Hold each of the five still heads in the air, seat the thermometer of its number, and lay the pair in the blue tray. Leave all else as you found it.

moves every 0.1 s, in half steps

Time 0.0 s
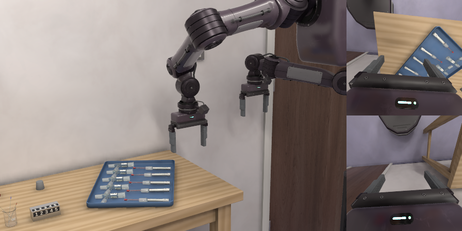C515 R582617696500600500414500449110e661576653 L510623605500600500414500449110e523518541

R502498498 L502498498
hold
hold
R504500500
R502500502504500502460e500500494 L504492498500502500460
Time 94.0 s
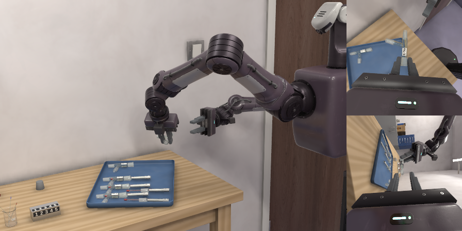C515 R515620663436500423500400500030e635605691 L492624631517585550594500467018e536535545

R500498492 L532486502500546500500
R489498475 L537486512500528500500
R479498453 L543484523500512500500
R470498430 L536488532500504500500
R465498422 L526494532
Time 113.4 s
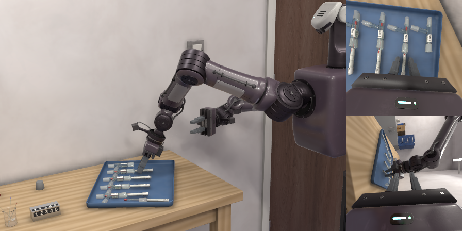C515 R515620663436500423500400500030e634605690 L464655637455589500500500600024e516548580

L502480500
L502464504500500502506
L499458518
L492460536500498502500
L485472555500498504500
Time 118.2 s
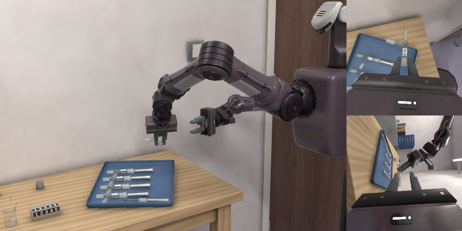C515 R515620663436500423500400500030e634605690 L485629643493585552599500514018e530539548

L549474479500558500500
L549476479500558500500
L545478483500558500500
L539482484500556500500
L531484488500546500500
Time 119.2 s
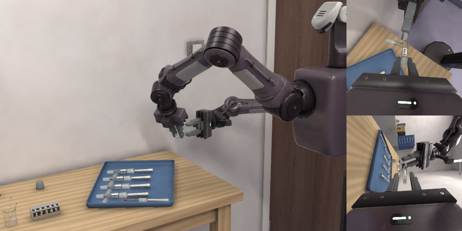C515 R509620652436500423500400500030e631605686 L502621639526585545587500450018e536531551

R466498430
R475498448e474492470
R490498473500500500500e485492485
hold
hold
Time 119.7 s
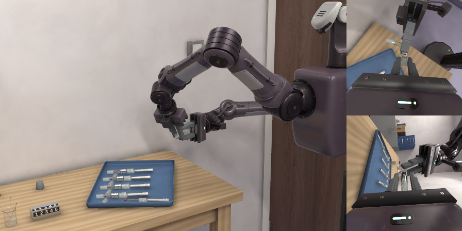C515 R504621643436500423500400500030e625605680 L502622639526585545587500450018e536531551

hold
R504498498500500500470
hold
hold
hold
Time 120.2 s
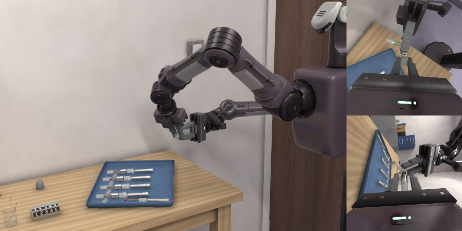C515 R504621643436500423500400500026e625605680 L502621639526585545587500451018e536531551

hold
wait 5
L502498498500500500516
hold
hold
hold
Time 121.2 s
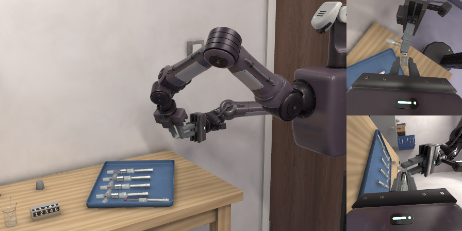C515 R504621643436500423500400500015e625605680 L502622639526585545587500451029e536531551

L504496500
hold
hold
hold
L497484486500500500496
L490474471
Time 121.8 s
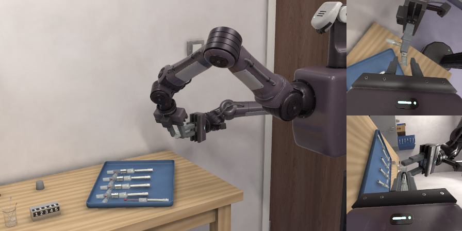C515 R504621643436500423500400500015e626605680 L502620638526585545587500451034e536530550

L488478459500496500500
L491490453500490500500
L492500461500476500500
L494506472500462500500
L494514468498450500500e528508464
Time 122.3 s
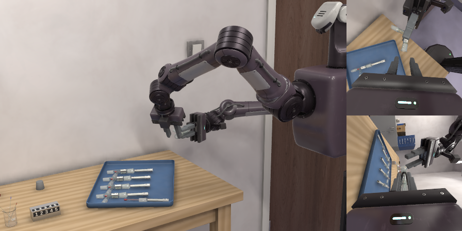C515 R504621643436500423500400500015e625605680 L498618628518585550594500467030e543530542

L491520457498444500500e534506464
L489522449500444500500e534510460
L489524447500444500500e531526452
L489528445498444500500e529526458
L489528443498444500500e528526462
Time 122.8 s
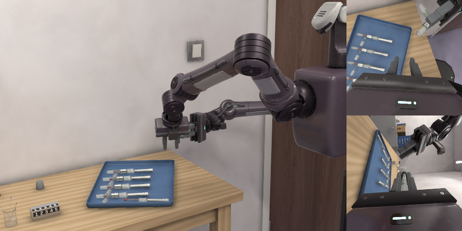C515 R504621643436500423500400500015e625605680 L494625615490585551598499520030e553534530

L490526441498442500500e526526466
L492528441498442500500e524518475
L492528441498444500500
L492526441498444500500
L492526439498444500500
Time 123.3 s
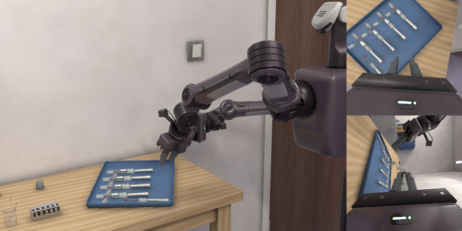C515 R504621643436500423500400500015e625605680 L490633599466586538573499568030e561538523

L492526439500444500500
L492526437500442500500
L494526438498442500500
L496526440498446500500
L495524444498450500500
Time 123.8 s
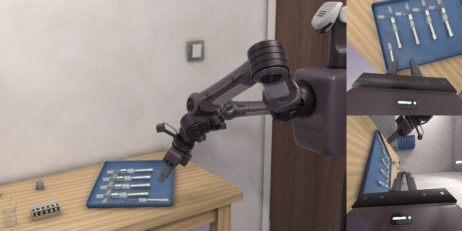C515 R504621643436500423500400500015e625604680 L488640583453586517532499595030e561538523

L497520456498458500500
L500512470498472500500
L501506482500484500500
hold
hold
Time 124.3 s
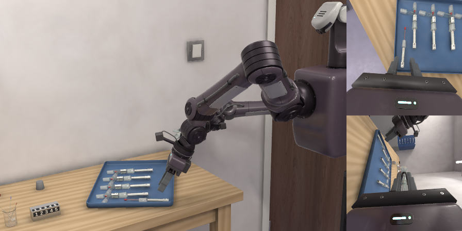C515 R504621643436500423500400500015e625605680 L487645574450587503504499600030e558538525

L502498498
L502498498
hold
hold
L492512500498500500488
L482528497
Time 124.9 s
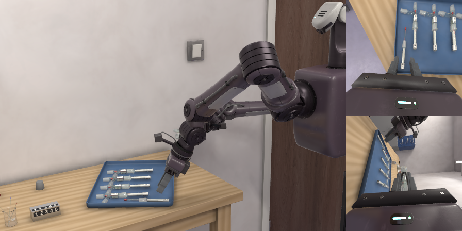C515 R504620643436500423500400500015e625605680 L485647574450587502504500600030e556539525

L476540497
L476540497
L482530497500498502500
L492518498
L500508500
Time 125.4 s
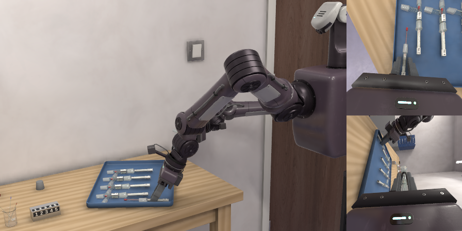C515 R504621643436500423500400500015e625605680 L480655574450587501504500600018e548544527

hold
hold
L502500500500500500482
hold
hold
hold
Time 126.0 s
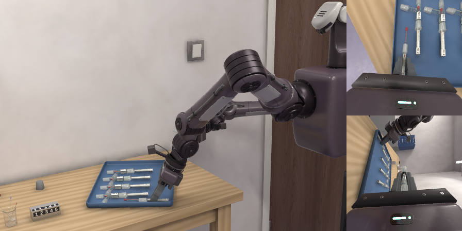C515 R504621643436500423500400500015e625605680 L480655574450586502504500600010e547544527

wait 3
L502500498500500500500
hold
hold
L502478498e510500493
L502456500500502500500
L501446510500504500500
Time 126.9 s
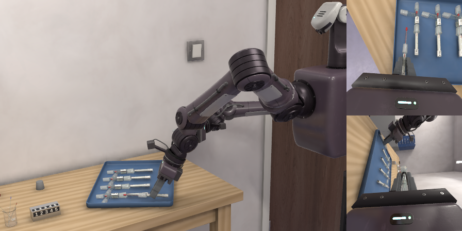C515 R504621643436500423500400500015e625605680 L480650574450587502505500600010e550543526

L501450518500510500500
L501464520500524500500
R502498498 L501478518500540500500
L503482520500552500500
L503478524500558500500
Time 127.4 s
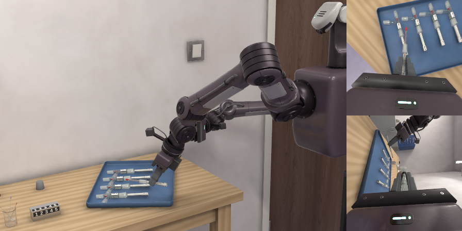C515 R504621643436500423500400500015e625604680 L480642580454587518537501593010e557539524

L502474530500560500500
L504474532500560500500
L504474532500558500500e494500502
L504474532500558500500e486502505
L506476532500560500500
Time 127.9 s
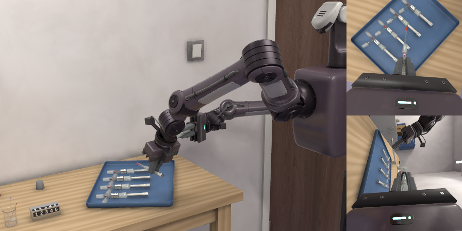C515 R504621643436500423500400500015e625604680 L480635589471587540581501558010e558538525

L506474530500560500500
L506474530500558500500
L508474531500558498500
L508474529498560500500
L506474528500560500500
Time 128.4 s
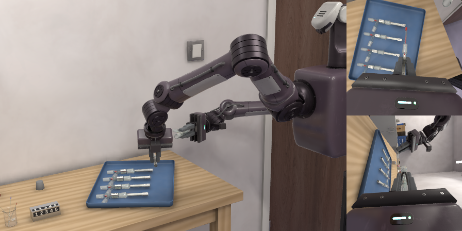C515 R504621643436500423500400500015e625604680 L481629598497588548600501505010e551535531

L506476526500558500500
L509478523500558500500
L509482517500556500500
L509486515500550500500
L511484521500534500500
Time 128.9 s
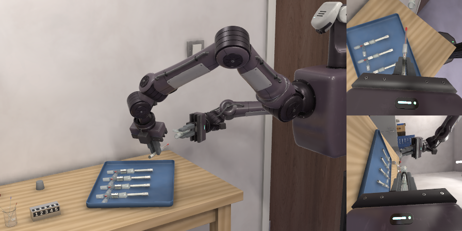C515 R504621643436500423500400500015e625605680 L483624603521588543590500455010e542530544

L512480531500518500500
L516480533500508500500
L518484531
L513490521
L506496508
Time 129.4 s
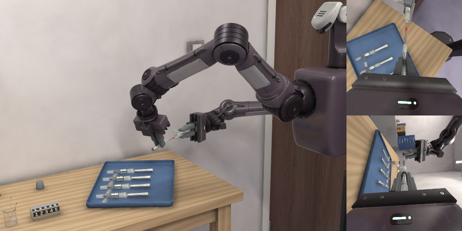C515 R504621643436500423500400500015e625605680 L486621611524588542587500450010e541528547

L504498502
hold
hold
hold
L511498515
L520498529
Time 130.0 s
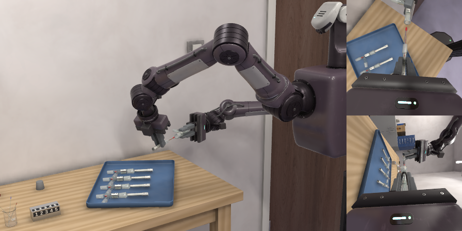C515 R504621643436500423500400500015e625605680 L487621612524588542587500451010e541529547

L526500540
L528498542
L528498540
L522498535
L515498521
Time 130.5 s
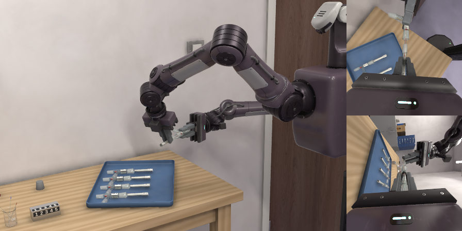C515 R504621643436500423500400500015e625605680 L493621623524588542587500451010e539529548

hold
hold
hold
hold
hold
L506498502
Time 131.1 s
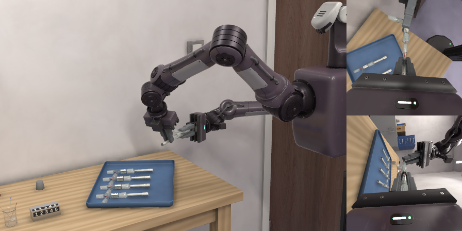C515 R504621643436500423500400500015e625605680 L494621624524588542587500451010e539529548

L508498504
L508498506
L508498508
L510498509
L510498509
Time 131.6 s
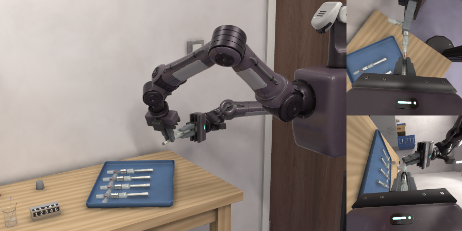C515 R504621643436500423500400500015e625605680 L495621626524588542587500451010e539530548

L508498508
L508498508
L510498509
L510498509
L508498508
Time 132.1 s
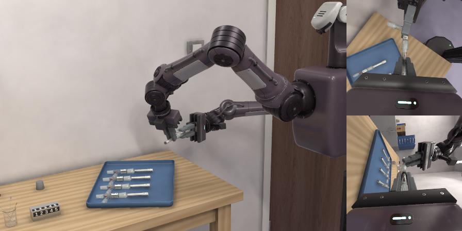C515 R504621643436500423500400500015e625605680 L496621628524588542587500451010e538530549

L510498509
L510498509
L509498511
L509498511
L510498509
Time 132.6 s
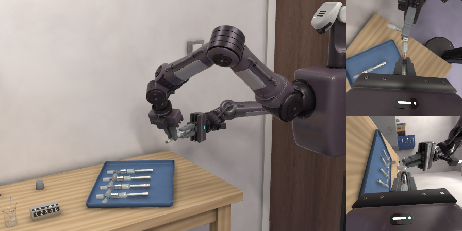C515 R504621644436500423500400500015e626605681 L497621631523588542587500451010e538530549

hold
hold
L504496500
L504498496
L504498496
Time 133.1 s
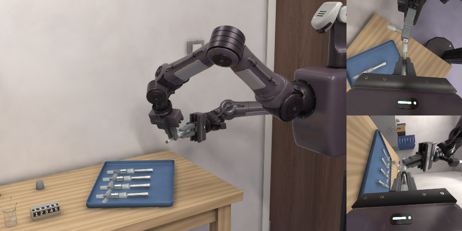C515 R504621643436500423500400500015e626605680 L498621631523588542587500451010e538530549

L504498498
hold
hold
R504496498500500500515
hold
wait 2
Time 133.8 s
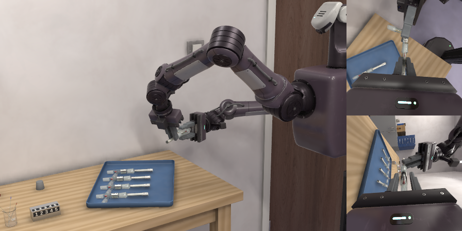C515 R504620643436500423500400500030e625604680 L498621631524588542587500451010e538530549

hold
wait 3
R515498519 L493496482
R528498542 L482498465
R540498563 L472502458
R546498573 L468504462498498500500
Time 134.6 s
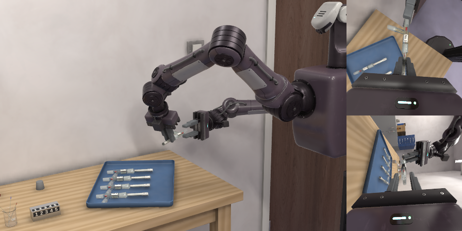C515 R509620651436500423499400500030e630605685 L493621625524588542587500451010e538530548

R542498567 L475506480498488500500
R531498550 L482508499500476500500
R519498525 L483508511500462502500
L481512517500450502500
L478516525500446500500
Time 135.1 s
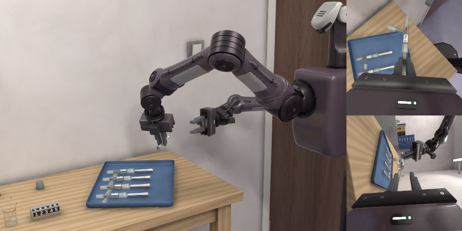C515 R515620663436500423500400500030e634604691 L487624625511588546597500477010e538534544

R504498498 L476518533500444500500
L474520536498444500500
L474518534498444500500e468536506
R504498498500500502500 L476518533500444500500e467536510
L476518531500444502500
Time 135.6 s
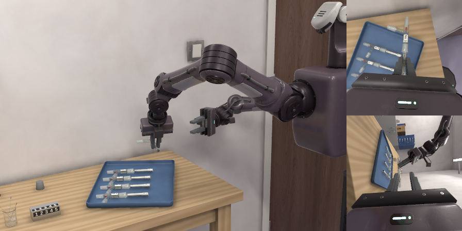C515 R515621663436500423500400500030e635604691 L480630633490589545597499525010e531542544

L476520531500444502500
L476520531500444502500
R504498500 L474520530500444500500
L474518529498442500500e462512564
L476518527498442500500e471488580
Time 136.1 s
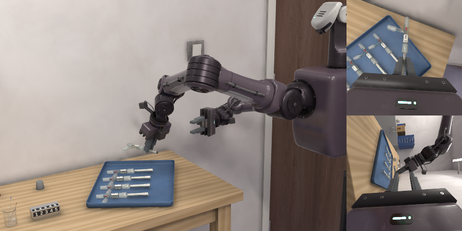C515 R515621663436500423500400500030e635605691 L471636643466589530566500575010e521549556

L480516529500444502500
L480516529500444502500
L480518527500446500500
L487518521500448500500
L491514513500450500500
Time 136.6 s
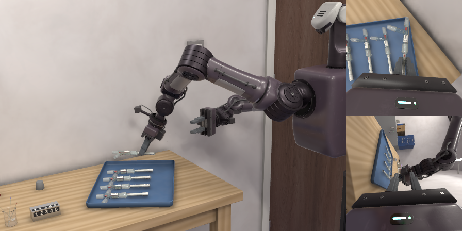C515 R515621663436500423500400500030e635605691 L465642650455589508519501598010e518545582

L493516512500462500500
L493522512500476500500
L493536512
L495546510502498502500
L500538506
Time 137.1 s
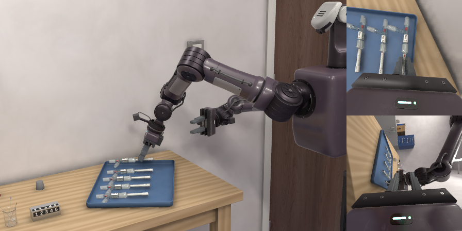C515 R515620663436500423500400500030e635605691 L463650654455589499499501600010e517549595

L502522502
L502508498500500500500
L502500498500500500514
hold
hold
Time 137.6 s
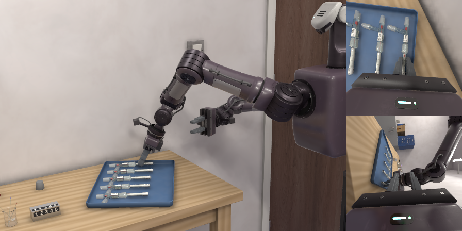C515 R515620663436500423500400500030e635605691 L463655654454589499499500600010e517550596

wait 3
L504496498
hold
hold
L502498498
hold
R506496498 L502494498
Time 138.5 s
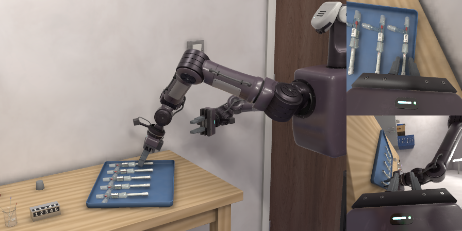C515 R515620663436500423500400500030e635605691 L463655654454589499499500600024e517550596

R514486501 L504480498
R524474505 L506462500
R538466508 L518440501
R547466511500500500530 L530426500500500500536
R547476511 L542424499
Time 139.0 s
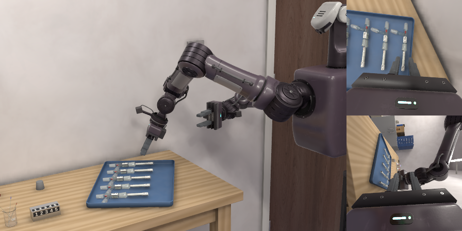C515 R523614665436500423500400500030e643607695 L467641654454589500499500600024e519544592

R538488508 L550432499
R522496505 L544450501
L532466500
L518482499
hold
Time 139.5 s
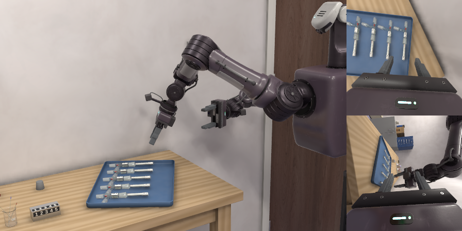C515 R526613666436500423500400500060e647609697 L475631654454589500499500600060e522538588

hold
hold
hold
R504498498
hold
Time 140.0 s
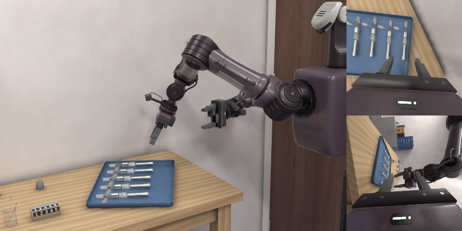C515 R526613666436500423500400500060e647609697 L475631654455589500499500600060e522538588

hold
hold
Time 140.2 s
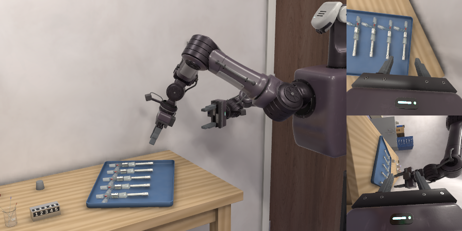C515 R526613666436500423500400500060e647609697 L475631654455589500499500600060e522538588

hold
hold
hold
hold
hold
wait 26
done
